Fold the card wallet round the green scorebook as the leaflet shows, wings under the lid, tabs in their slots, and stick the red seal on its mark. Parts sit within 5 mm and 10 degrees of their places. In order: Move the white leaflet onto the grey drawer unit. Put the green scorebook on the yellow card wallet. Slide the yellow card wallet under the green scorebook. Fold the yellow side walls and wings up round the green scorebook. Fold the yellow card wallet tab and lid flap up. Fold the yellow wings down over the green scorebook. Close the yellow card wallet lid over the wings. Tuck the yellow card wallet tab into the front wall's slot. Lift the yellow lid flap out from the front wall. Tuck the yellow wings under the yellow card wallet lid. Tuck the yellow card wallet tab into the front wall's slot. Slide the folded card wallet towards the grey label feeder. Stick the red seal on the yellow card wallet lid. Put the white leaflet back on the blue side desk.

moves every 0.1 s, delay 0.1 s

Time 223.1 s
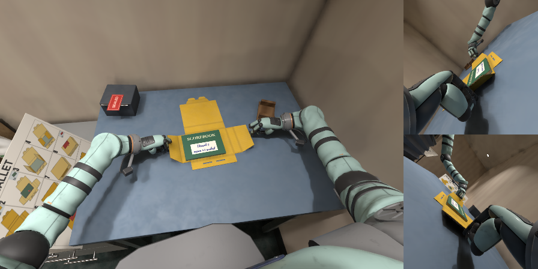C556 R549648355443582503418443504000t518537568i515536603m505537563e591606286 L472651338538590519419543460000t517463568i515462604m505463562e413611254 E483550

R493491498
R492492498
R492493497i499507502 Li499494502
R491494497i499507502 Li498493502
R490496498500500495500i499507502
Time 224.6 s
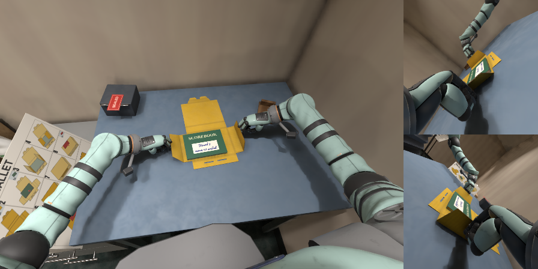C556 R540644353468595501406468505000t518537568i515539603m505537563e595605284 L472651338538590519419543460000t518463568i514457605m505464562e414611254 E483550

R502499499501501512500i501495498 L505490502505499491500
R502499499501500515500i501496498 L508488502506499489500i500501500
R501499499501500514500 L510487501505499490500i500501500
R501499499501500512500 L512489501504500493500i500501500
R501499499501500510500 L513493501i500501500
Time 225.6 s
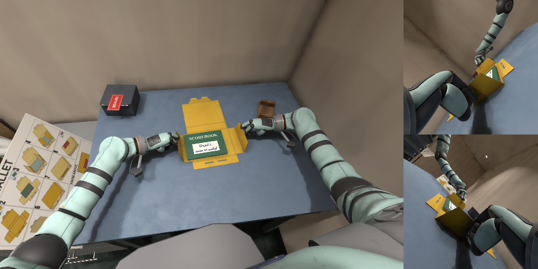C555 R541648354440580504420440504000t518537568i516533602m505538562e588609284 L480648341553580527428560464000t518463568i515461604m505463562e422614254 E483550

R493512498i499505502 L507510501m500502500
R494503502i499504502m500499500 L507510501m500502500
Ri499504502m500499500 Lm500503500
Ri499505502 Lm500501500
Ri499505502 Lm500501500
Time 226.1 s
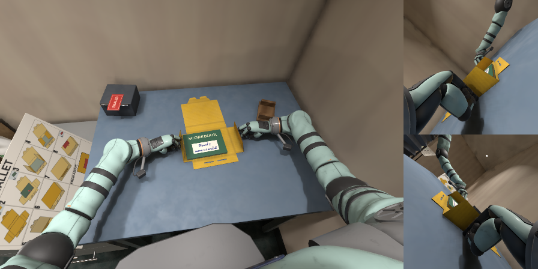C556 R539651353441581503419441505000t518537568i515535603m505536563e587610283 L481651340553581527428559463000t518463568i515464603m505464563e424614253 E483550

Ri499506502
Ri499507502 Li499495502
hold
Ri498509503 Li499494502
R498498498500500501500i498510503m500501500 L501499499500500499500i499493502m500499500
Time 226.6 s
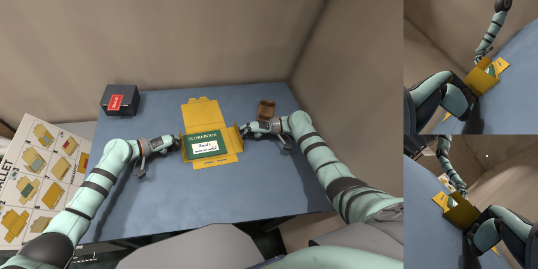C556 R539651353441581503419441505000t518536568i515536603m505536562e587610284 L481651341553581527428559464000t518463568i515464603m505465562e424614254 E483550

R498497498501501504500 L500497500502500496500
R498496498501501506500i498509503 L500495500503501494500
R497494498500500505500 L502494499502501496500m500499500
R496492498i498509503 L503492499i499492503
R494490497i498511503 L505490500i498491503
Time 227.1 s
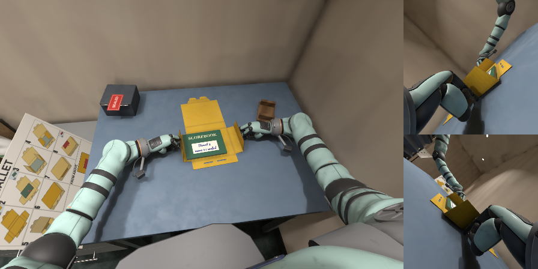C556 R539649352436577504424436505000t518537568i515536603m505537562e587611283 L482649341558577529432564466000t517464568i515465603m505464562e425615253 E483550

R493489497500500499500 L506489500
R491490497500500496500i498511503 L508490500499500503500i498488504
R490492497500500494500i498511503 L510492501497500506500i498487504
R488495497500500491500 L511495502496500509500i498487504e492492512
R487497497500500488500 L512496503495500511500i498489503
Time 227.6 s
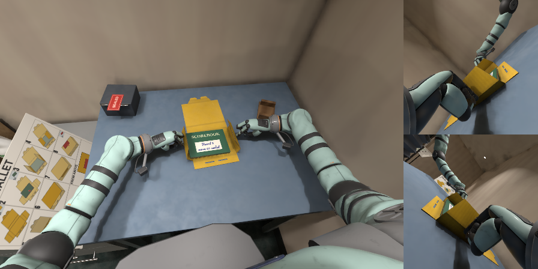C556 R535645352441581504419441505000t518537568i514543606m505537562e589611281 L485646341552581526428559464000t518463568i514459605m505463562e423613256 E483550

R486499497499500487500i499507501 L513498502494500511500
R487500497499500488500i500501500 L512500501494500511500i499492501
R490501497500500493500i500498500 L509501501i499495501
R493500497 L506500500i500499500
R496500498 L503499500i500502500
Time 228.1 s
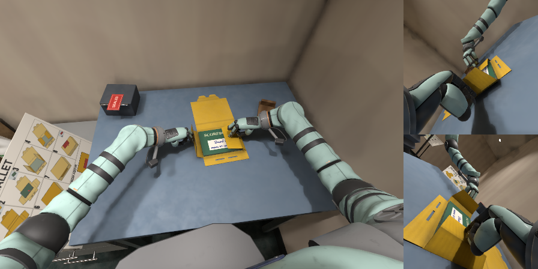C556 R530646350458591503410458506000t518537568i514545606m505537562e590610281 L491646342538590519419543459000t518463568i513449607m505463562e423608262 E483550

R498499499i500498500 Li500504499
Ri501497499 Li501505499
Li501505499
Ri500499500 Li501504499
R500498498500500499500i500501500 Li501505499
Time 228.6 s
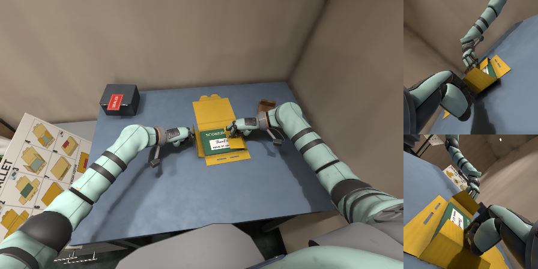C556 R529647350457590503410457506000t518537568i515541605m505537562e589610282 L492646343538590519419543460000t518463568i514455606m505463562e423608262 E483550

hold
R503496500500500500500
R512490502
R517486503500502500500i499502501
R514490502500508501500
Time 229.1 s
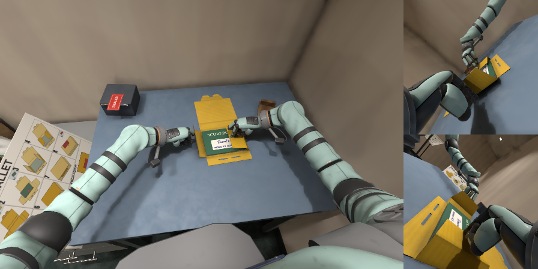C556 R533644351458591503409458506000t518537568i515539604m505537562e593608281 L492646343538590519419543460000t518463568i515460604m505463562e423608262 E483550

R510495500501513502500i499502501
R508497499501515502500
R508497499501515501500 L500500499501500499500
R508497500501514501500 L501503501503501494500
R507497500500514502500i499500500 L503505502505502490500
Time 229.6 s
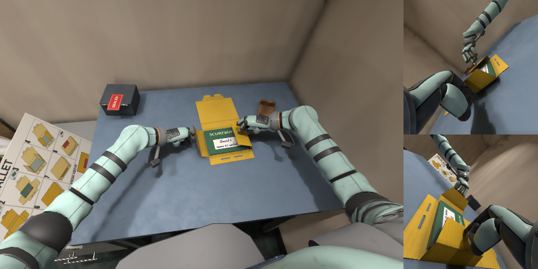C556 R538642352458590514415456528000t518537568i514541605m505537562e596611271 L492647343540589520420545460000t518463568i515460604m505463562e425609262 E483550

R507497500501515502500 L505508502506501489500
R511498500502513503500 L506508500505499491500
R519502501503507505500i500499500 L506501499503499495500
R522507502504502507500 L506496500
R514512501504500507500 L508492501
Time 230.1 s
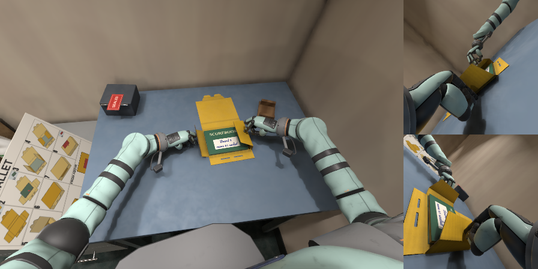C556 R546642353456586525425449543000t518537568i514541605m505537562e595613263 L495650344553581526428559465000t518463568i515460604m505463562e432612260 E483550

R504516500503500505500 L508491501499500502500
R496517498 L508492501497500506500
R491520499i500496499 L510494503495500509500
R490517502 L512496505494500511500
R493509502i502489497 L511497505495500510500
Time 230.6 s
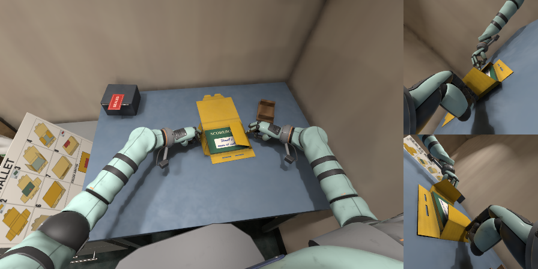C555 R547648354449581529430441540000t518537568i513549607m505537562e591616264 L501646346545587522422550462000t518463568i515461604m505463562e431608267 E483550

Ri502490497 L509499503497500506500i499498501
R494508500498499497500i501492498 L507500502i499498501
R491504499496499493500i501491497 L505501502i499496501
R489501499494499489500i502490497
R487499498493499489500i502489496 Li498492503
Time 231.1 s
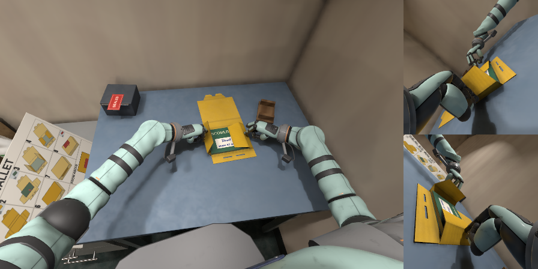C556 R544647354454585527427447542000t518537568i514544606m505537562e593615264 L503646347538591518418542460000t517464568i515464603m505463562e432605269 E483550

R487499497494500491500 Li498491503
R491500496497500494500i501492497
Ri501494497 L500498498i499494502
Ri501496498 Li499494502
hold
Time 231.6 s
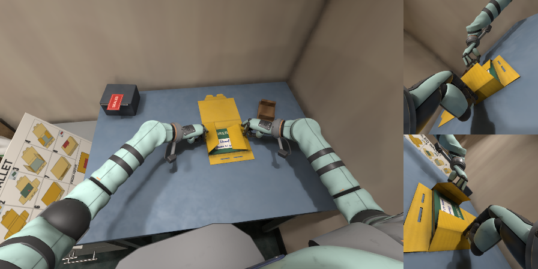C556 R542646353463590522422457545000t518537568i515535603m505537562e596613265 L504646346538591518418542460000t518463568i515460604m505463562e432605268 E483550

R500502498
R506500497i500498499
R515498496i500498499
R519499498501501503500i500499500
R519502500504503507500i500501501
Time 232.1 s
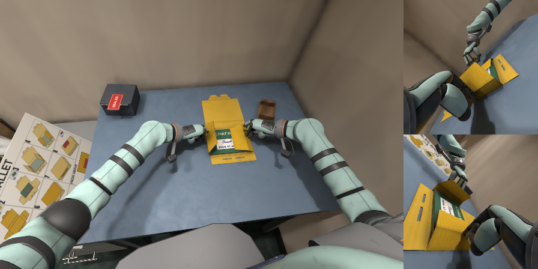C556 R546645352463590522422457545000t518537568i516534602m505537562e598612263 L504646346538591518418542460000t518463568i514456606m505463562e432605268 E483550

R514506499504502506500i499501501 Li499500500
R508510499i499501500 L499499499i501504499
R502512500i499500500
R498514501
R494514501i500497499 L503499503
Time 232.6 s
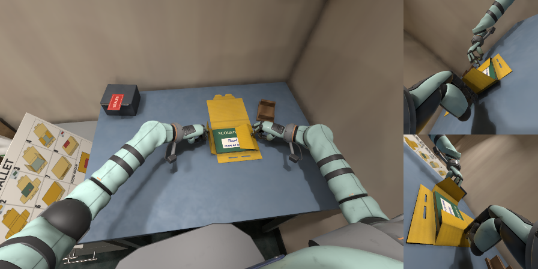C555 R551647354456586527427449545000t518537568i514543605m505537562e596614263 L504646347538591519419542460000t518463568i515459605m505463562e433606270 E483550

R490513501i500496499 L507499504
R489513501 L508500504
Ri500497499 L507501503
Ri500497499 L504500502
Ri500497499 L502500502i499497501
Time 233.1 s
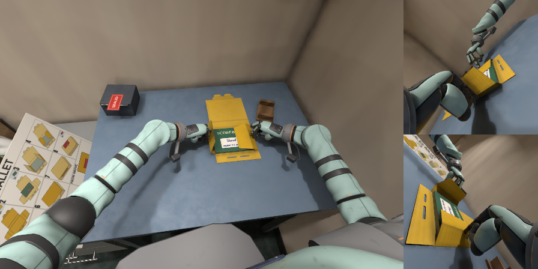C555 R550647354456586528427448545000t518537568i514540605m505537562e595614263 L507646348538591519418542460000t518463568i515462604m505463562e435605271 E483550

hold
Li499496501
R493514499i500499500 Li499495502
R494509498 Li499496501
R496503498
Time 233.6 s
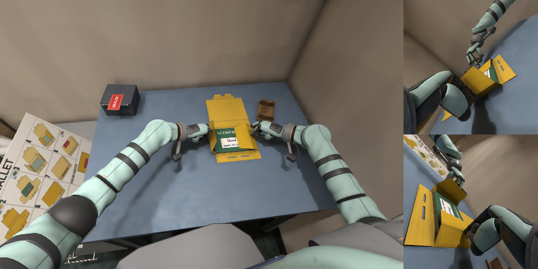C555 R550646354457586527427449545000t518537568i515540604m505537562e595614263 L507646348538591518418542461000t518463568i515463604m505463562e435605271 E483550

R501495499i500499500
R508489499 Li498493502
R519490500 Li499496501
R528499501
R523512501
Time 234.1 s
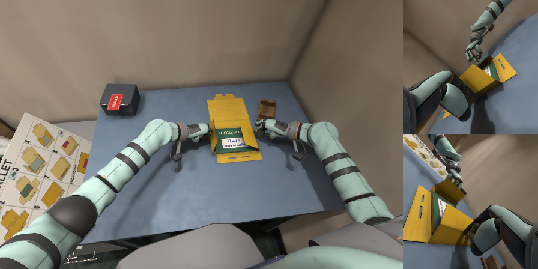C556 R556644353457586526426450545000t518537568i514540605m505537562e600611261 L508646347538591518418542460000t518463568i515460604m505463562e435604269 E483550

R513524501 Li500498501
R500528499499500499500 L499500500i500499501
R493518500i500501500
R494510497i500501500
hold
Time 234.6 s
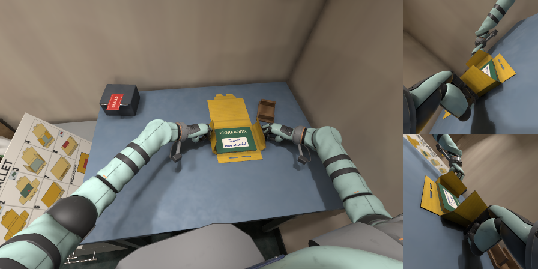C556 R560651354457586527427449545000t518537568i515539604m505537562e596613263 L507646347538591518418542460000t518463568i515460604m505463562e435605270 E483550

Ri500502501
Ri500502501
Ri500501500 Li500501500
R496506499500501500500i500498499
R499499498501503502500 Li499500500
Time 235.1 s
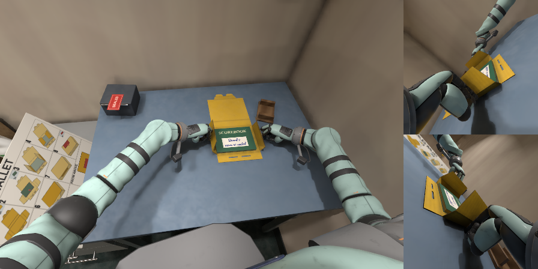C555 R560652354457586527427449545000t518537568i514543605m505537562e596613263 L507646347538591518418542460000t518463568i515460605m505463562e435605271 E483550

R498494496502503503500i501496499
R492494494 Li500499500
R487496493501501500500 L500497497
R485497494 L502496496
R486498496 L504497497
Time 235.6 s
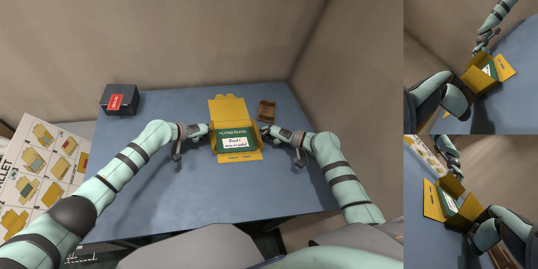C556 R557650351455584531430446547000t518537568i515538604m505537562e594615257 L508646347538591518418542460000t518463568i515462604m505463562e435605269 E483550

R487499498i499502501 L504499499
R489499499 L504500500i499495502
R491499499i499503501 L503500499
R494499498 L502500499
Li499496501
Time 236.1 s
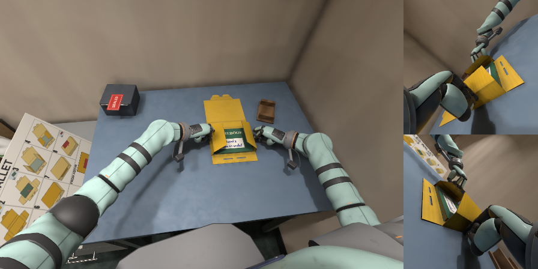C556 R551650351455584531430446547000t518537568i515537603m505537562e593616257 L509646347538591518418542460000t518463568i515463604m505463562e436604270 E483550

R498499499 Li499495502
Ri499504501
Li499495502
Ri499506502
R498498499i498508502 L500499498i499493502
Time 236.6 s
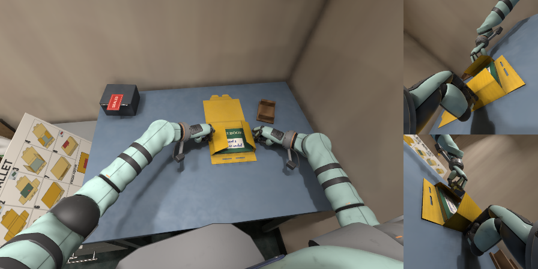C556 R551650351455584531430446547000t518536568i515536603m505537562e593616257 L510646347538591518418542460000t518463568i515463604m505463562e437604270 E483550

R494498502499498499500 L499499494
R490497505499496498500i499505502 L497499490500500501500i499492503
R487496506499495498500i499506502 L494499487499499501500
R485497506499495497500 L493499486499499501500i499493502
R482498507499494497500i498507502 L492499484499499501500i499495501
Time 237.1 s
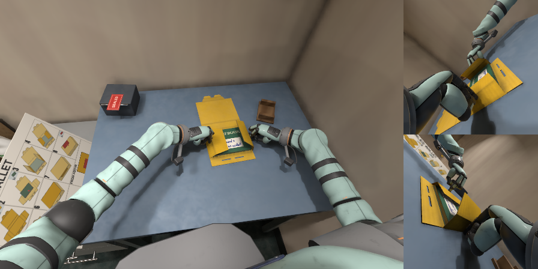C556 R547650353456586527426448544000t518537568i515539604m505537562e593615263 L508646343537591518418541459000t518463568i515459605m505463562e431607266 E483550

R480498508499494497500 L492499483499499502500
R478498509499493496500 L492500483499499502500e484504491
R476498509499492495500i499504501 L492500483499499502500i499493502e485503490
R473497508499492496500 L492500482499498502500
R471497507498493496500i499502500 L493500482498498502500
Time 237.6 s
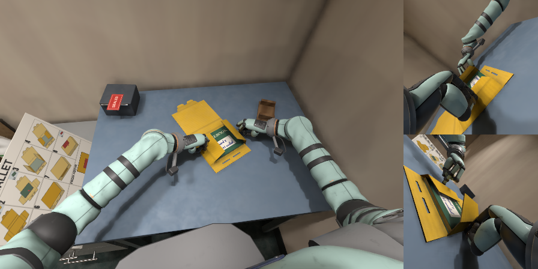C556 R536650358459589520418455534000t518537568i514543606m505537562e589613275 L503646334533593518418537456000t518463568i514459605m505463562e423610260 E483550

R469498506498492495500i499501500 L495500483498499502500i499496501
R469498505499492495500 L495500485499499502500
R468498504499492496500 L496500486499498502500i499497501
R467498502499492496500i499504501 L496500487498498503500i499497501
R467498501499493495500 L496500489i499497501
